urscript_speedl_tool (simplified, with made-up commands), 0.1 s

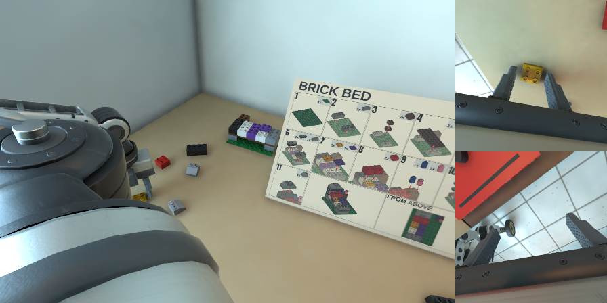R 583 285 -320, 0 100 0, 58 0 -81, 110. L -227 449 357, 0 100 0, 91 0 42, 47. Base. Head 54 40. Camera 468, 0 65 76, 100 0 0

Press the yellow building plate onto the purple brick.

right: speedl(in_tool([0.000, 0.000, 0.000, 0.00, 0.00, 0.00]), a=5)
right: rq_move(0)
left: speedl(in_tool([0.000, 0.000, 0.000, 0.00, 0.00, 0.00]), a=5)
left: rq_move(147)
set_base([0.000, 0.000, 0.00])
set_head([0.00, 0.00])
